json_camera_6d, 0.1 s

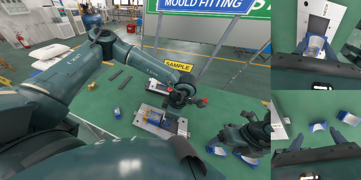R 358 232 365, -1 70 72, 97 19 -17, 84. L 156 132 437, 0 70 72, -41 65 -64, 55. Base. Head 24 46. Camera 497, 0 -70 -72
{"right": {"position": [0.358, 0.232, 0.365], "rotation": [0.256, -0.692, 0.675, 0.967, 0.189, -0.173], "gripper": 0.084}, "left": {"position": [0.156, 0.132, 0.437], "rotation": [0.911, 0.297, -0.284, -0.411, 0.653, -0.636], "gripper": 0.055}, "base": [0.000, 0.000, 0.000], "head": [0.417, 0.798]}

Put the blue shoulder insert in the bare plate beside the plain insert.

{"right": {"position": [0.360, 0.238, 0.369], "rotation": [0.264, -0.692, 0.672, 0.965, 0.189, -0.185], "gripper": 0.084}, "left": {"position": [0.154, 0.137, 0.443], "rotation": [0.911, 0.298, -0.284, -0.412, 0.654, -0.635], "gripper": 0.045}, "base": [0.000, 0.000, 0.000], "head": [0.417, 0.798]}
